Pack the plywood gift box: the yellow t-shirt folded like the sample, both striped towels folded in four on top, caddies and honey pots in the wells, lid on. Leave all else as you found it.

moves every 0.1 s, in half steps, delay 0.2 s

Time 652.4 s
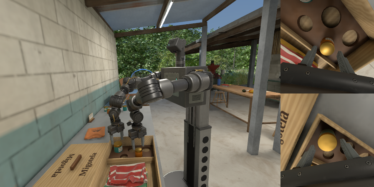C511 R452627466499600500571501570071e474532519 L490628448500600500587500548060e509527399

R504442518500500500503 L491440511500500500503
R504450518 L491446511
R505460515 L493456507
R503470512 L495468506
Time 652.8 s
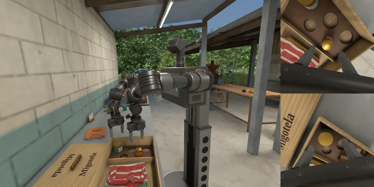C511 R453616470499600499572501570078e471524524 L488616449500600500587500549067e509518400

R503480506 L496478504
R502490504 L498488502
R500496502
hold
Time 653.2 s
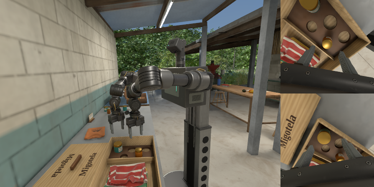C511 R453611471499600499572501570078e470521527 L487611450500600500587500549067e509515400

hold
hold
hold
L500502500
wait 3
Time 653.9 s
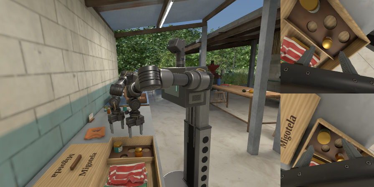C511 R453611471499600500572501570078e470521527 L487611450500600500587500549067e509515400

hold
B500500497
B500500492
B500500485
B500500479
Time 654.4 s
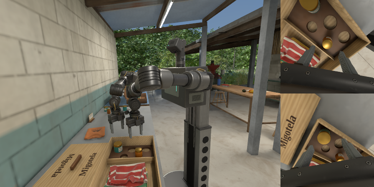C511 R453611472499600500572501569078e470521528 L487611451500600500588500548067e508515401

R500500504 B500500473
B500500467
L500498502 B500500461
R500500502 B500500456
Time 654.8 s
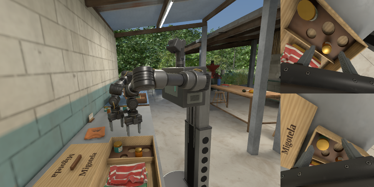C511 R450611483499600500577501564078e471521537 L482611459500600500591500541067e500515407

B500500451
L500500502 B500500446
B500500442
L500500502 B500500436
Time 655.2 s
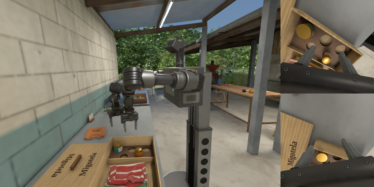C511 R448611503499600500585501552078e476521553 L476611474500600500596500528067e486515421

B500500432
B500500429
R502498502 B500500426
R502498502 B500500421
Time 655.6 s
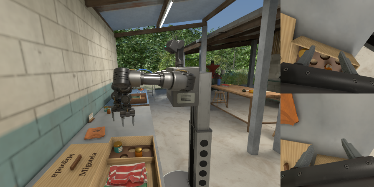C511 R448611531499600500594501535078e486521575 L470611497500600500600500509067e470515443

B500500418
R500500502500502500500 L502500502 B500500416
B500500416
B500500414
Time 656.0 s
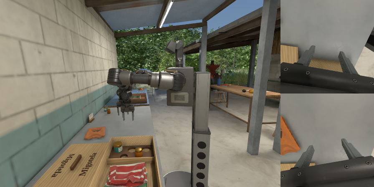C511 R456611564499600500599501511078e503521598 L470611526500600500599500485067e457515473

B500500412
B500500410
B500500410
B500500411
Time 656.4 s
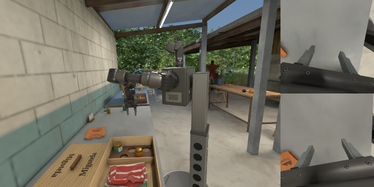C511 R473611595500600500599501485078e527521617 L477612556500600500592500461067e451515508

B499500413
B499500413
B500500414
R502498498 B501500416
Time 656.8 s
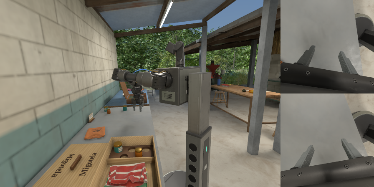C511 R499611622500600500592501461078e556521629 L492612583500600500579500438067e455515543

B500500419
B500500422
B500500424
B500500429
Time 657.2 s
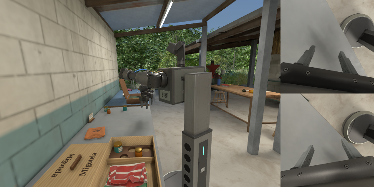C511 R528611641500600500580500440078e585521634 L512612604500600500562500421067e466515575

B500500433
B500500436
R498500500 B500500441
B500500445
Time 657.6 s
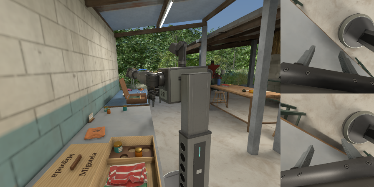C511 R554611651500600500566501425078e609521632 L532611618500600500545500411067e481515598

L498498498 B500500451
B500500455
R498500498 B500500461
B500500467
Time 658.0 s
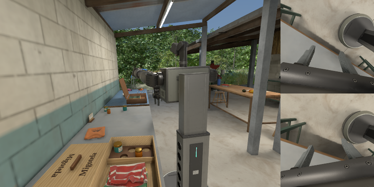C511 R575611654500600501554501416078e626521628 L548611625500600500531500405067e494515613

B500500473
B500500479
R498498500500498500500 B500500485
R496498500 L496500498 B500500491
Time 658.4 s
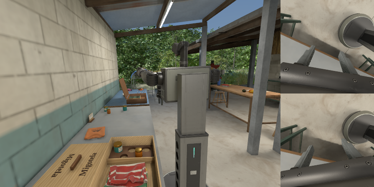C511 R587611655500600501547501412078e636521625 L557611628500600500523500403067e503515621

B501500497
L498500500 B506500500
B515500501
B526500501
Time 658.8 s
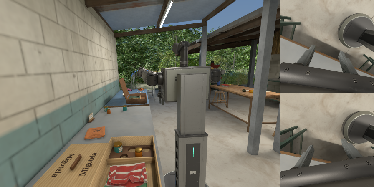C511 R589611655500600501546501411078e637521624 L559611629500600500521500402067e505515623

B535500501
B544500501
B551500501
B557500501
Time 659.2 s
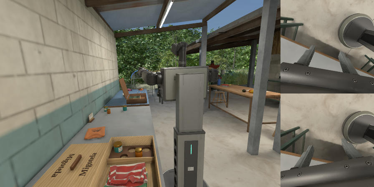C511 R589611670500600501546501411078e637521638 L559611643500600500521500402067e505515637

B562500500
B564500500
B568500500
B567500501
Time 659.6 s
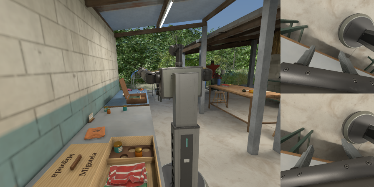C511 R588611695500600501546501411078e637521664 L558611669500600500522500402067e504515662

B567500501
B565500500
B559500500
B553500500
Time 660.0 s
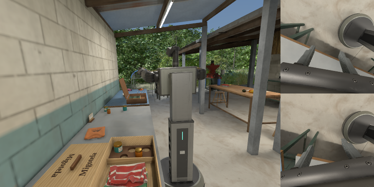C511 R588611724500600500547501412078e637521692 L558611697500600500522500402067e504515690

B548500501
R500498496 B539500500
B531500500
B520500500
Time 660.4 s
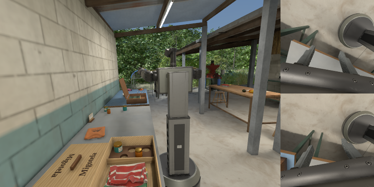C511 R588611744500600500547500412078e636521713 L558612718500600500522500402067e504515711

B511500500
B504500503
B504500510
B508500520
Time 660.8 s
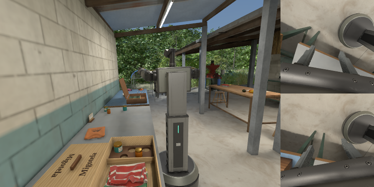C511 R587611750500600500547500412078e636521719 L558611724500600500522500402067e504515716

L496502502 B514500531
R495504506 B518500541
B522501550
R496500500 B526501559
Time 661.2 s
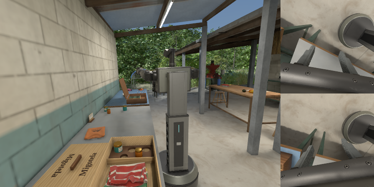C511 R576611754499600501554501416078e627521727 L548611725500600500530500405067e495515714

L498498498500498500500 B529501565
B531502571
L498500500 B534502578
B536503581
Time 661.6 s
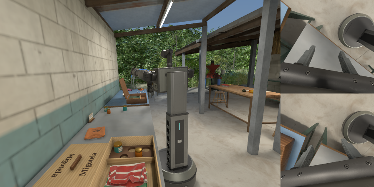C511 R548611761499600500568501427078e603521743 L526611727500600500548500412067e475515706

R496500500 B537503583
B537503585
B536503582
B536503581
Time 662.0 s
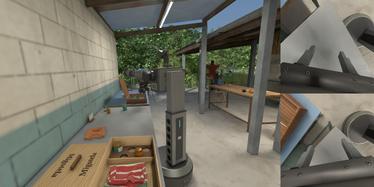C511 R510611762500600500584500446078e567521758 L496611724500600500567500426067e453515691

B535503578
B533502573
B530502568
B527502561
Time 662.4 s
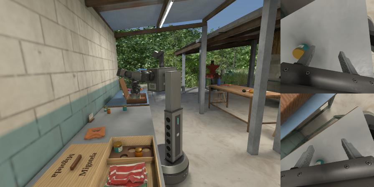C511 R474611754500600500594500466078e531521763 L470611714500600500583500444067e435515672

B525502555
L504498500 B521501546
R502500502 B516501536
R504500502500500500500 B512501526
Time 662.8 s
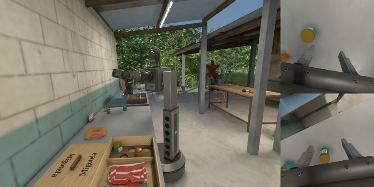C511 R453611744500600500598500481078e511521763 L455611704500600500590500457067e427515660

R506498503 B508501516
R506498503 L504498502500502500500
R504498502
hold
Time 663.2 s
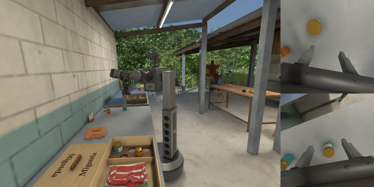C511 R444611740500600500599500488078e497521761 L448612700500600500593500462067e423515652

hold
hold
B500500500
R500506500 L500506500
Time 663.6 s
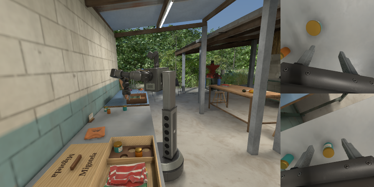C511 R444611740500600500599500487078e498521762 L449611700500600500592500462067e423515652

R502520500e500520500 L502520500e500520500
R502536500e500538500 L502536500e500538500
R500546500e500548500 L500546500e500546500
R498542502e500544500 L498542500e500542498
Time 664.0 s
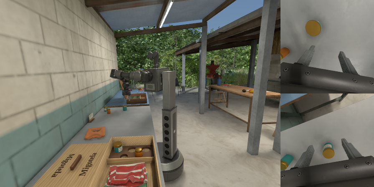C511 R445615740500600500599500487078e498525762 L449615700500600500592500462067e423519652

R498532500e500532500 L498532500e500532500
hold
hold
hold
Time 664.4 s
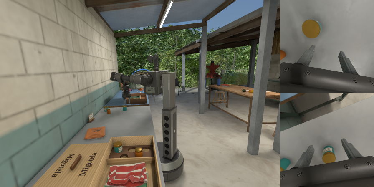C511 R444621740500600500599500487078e498531762 L449621700500600500592500462067e423525652

hold
hold
R499500494 L486500499
R497500488 L468500495
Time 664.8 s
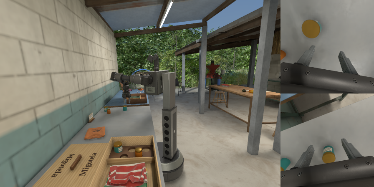C511 R444621740500600500599500487078e498531762 L449621700500600500592500462067e423525652

R496500478 L445500489
R493502471 L431500485
R491502467 L421502484
R489504467 L419502486
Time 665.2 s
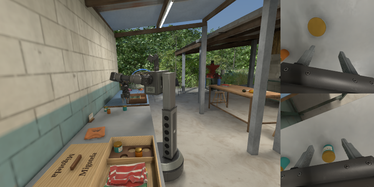C511 R444621737500600500599500487078e497532759 L440621699500600500592500462067e421525648

R491502469 L421502486
R491502469 L421500486
R493502469 L421500486
R491502467 L421500486500498500500
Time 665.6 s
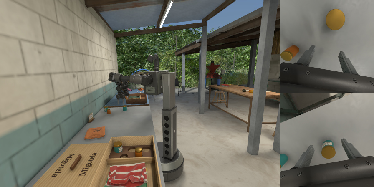C511 R442622730500600500599500487078e494532754 L424622696500600500592500462067e419525642

R491502469 L423500487
R491502467 L421502486e500498498
R493502469 L421502486
R493504467500498498503 L421502486
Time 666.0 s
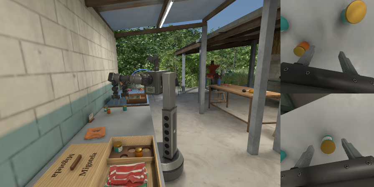C511 R440622724500600500599500487078e493533748 L409622693501600500593499462067e419526639

R493506471 L423506487
R493512471 L425512489
R494514479 L433516490
R495516485 L444516493
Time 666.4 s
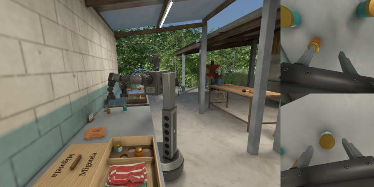C511 R438623718501600500599499488081e491535741 L394623691501600500593499462067e419527641

R497514490 L460514496
R499510492 L474510498
L486504499
R500500498
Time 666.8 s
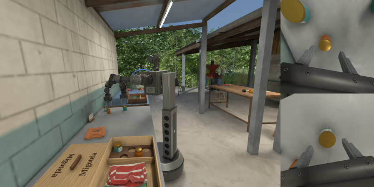C511 R437626716501600500599499488081e490537738 L385626690501600500593499462067e420531645

L500500500
hold
R500500500
R500506500 L500506502
R500516500500500502500 L500516502500498502500
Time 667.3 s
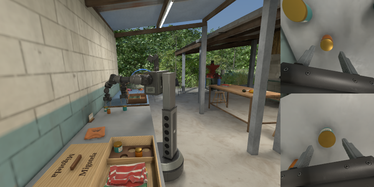C511 R437626716501600500599500488081e490537738 L384626690501600500593499462067e420531645

R500530500500500502497 L500532504
R500544500 L500544504
R500552500 L500554502500500500497
R500556500 L500558500
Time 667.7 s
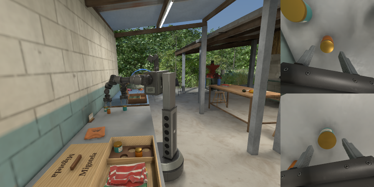C511 R437631716500600500599500488078e490541737 L384631690500600500593500463067e420535647

R500552498 L500554500
R500544500 L500546500
R500532500 L500534502
R500526500 L500526500e506528503
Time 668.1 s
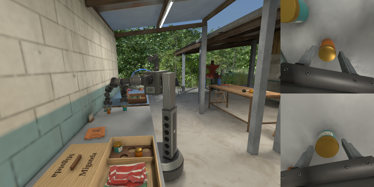C511 R437641715500600500599500488078e491548734 L384642690500600500593500463064e422543649

R500516500 L502516500e504520498
Le502510496
hold
hold
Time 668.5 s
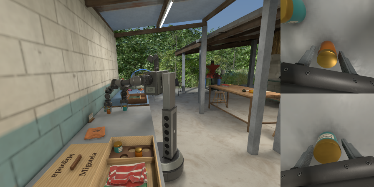C511 R437645715500600500599500488078e491551733 L384646690500600500593500463064e422547650

hold
L500500500
R502500500500500500460 L500500500500500500460
R502500500500500500460 L500500500500500500460
R500500500500500500460 L500500500500500500460
R500498500500500500460 L500500500500500500460
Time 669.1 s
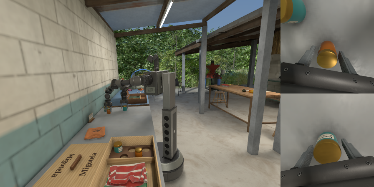C511 R437645715500600500599500488078e491551733 L384646690500600500593500463064e422547650

R500500498500500500460 L500500500500500500490
R500500500500500500490 L500500500500500500490
R500500500500500500490 L500500500500500500490
R500500500500500500490
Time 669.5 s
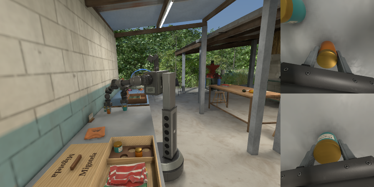C511 R437645715500600500599500488059e491551733 L384646690500600500593500463047e422547650

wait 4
R502490500 L500490500
R502482500 L500482500
R500476502 L500474500
R502478500498500500500 L502476498500502500500
